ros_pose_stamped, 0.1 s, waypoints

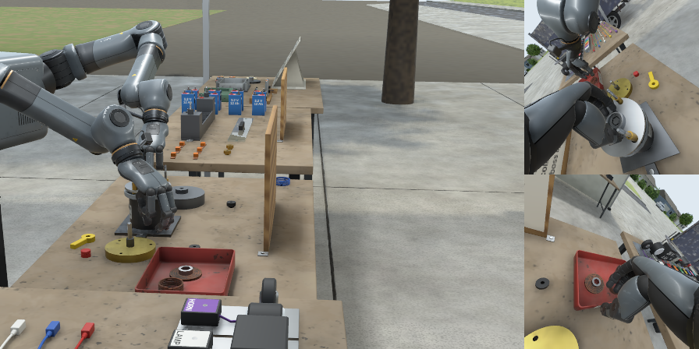R 723 -220 112, 1 0 -100, 97 -26 1, 30, tips 17 23 123, 26 70 124, 6 70 124, -13 40 67. L 552 7 130, 1 0 -100, -46 89 -1, 38, tips 17 -22 124, 26 -76 125, 6 -76 125, -14 -42 57. Base. Camera 1490 -1343 591, -40 87 -27, 91 42 1
right_pose: {position: {x: 0.7235, y: -0.2196, z: 0.1123}, orientation: {x: 0.793, y: 0.609, z: 0.002, w: 0.002}}
right_gripper: {position: 0.0303}
right_thumb: {thumb_x: 0.0170, thumb_y: 0.0233, thumb_z: 0.1232}
right_index: {index_x: 0.0256, index_y: 0.0701, index_z: 0.1244}
right_middle: {middle_x: 0.0056, middle_y: 0.0703, middle_z: 0.1242}
right_ring: {ring_x: -0.0131, ring_y: 0.0403, ring_z: 0.0672}
left_pose: {position: {x: 0.5517, y: 0.0065, z: 0.1303}, orientation: {x: -0.239, y: 0.971, z: -0.003, w: 0.004}}
left_gripper: {position: 0.0379}
left_thumb: {thumb_x: 0.0167, thumb_y: -0.0218, thumb_z: 0.1237}
left_index: {index_x: 0.0262, index_y: -0.0765, index_z: 0.1248}
left_middle: {middle_x: 0.0056, middle_y: -0.0758, middle_z: 0.1248}
left_ring: {ring_x: -0.0135, ring_y: -0.0423, ring_z: 0.0568}
base: {forward: 0.0000, left: 0.0000, turn_left: 0.000}

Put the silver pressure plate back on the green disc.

right_pose: {position: {x: 0.7236, y: -0.2195, z: 0.1119}, orientation: {x: 0.793, y: 0.610, z: 0.003, w: 0.004}}
right_gripper: {position: 0.0302}
right_thumb: {thumb_x: 0.0171, thumb_y: 0.0231, thumb_z: 0.1232}
right_index: {index_x: 0.0255, index_y: 0.0703, index_z: 0.1245}
right_middle: {middle_x: 0.0056, middle_y: 0.0703, middle_z: 0.1241}
right_ring: {ring_x: -0.0132, ring_y: 0.0404, ring_z: 0.0665}
left_pose: {position: {x: 0.5508, y: 0.0061, z: 0.1315}, orientation: {x: -0.236, y: 0.972, z: -0.004, w: 0.004}}
left_gripper: {position: 0.0511}
left_thumb: {thumb_x: 0.0167, thumb_y: -0.0128, thumb_z: 0.1237}
left_index: {index_x: 0.0272, index_y: -0.0825, index_z: 0.1248}
left_middle: {middle_x: 0.0056, middle_y: -0.0812, middle_z: 0.1247}
left_ring: {ring_x: -0.0135, ring_y: -0.0413, ring_z: 0.0617}
base: {forward: 0.0001, left: 0.0000, turn_left: 0.000}
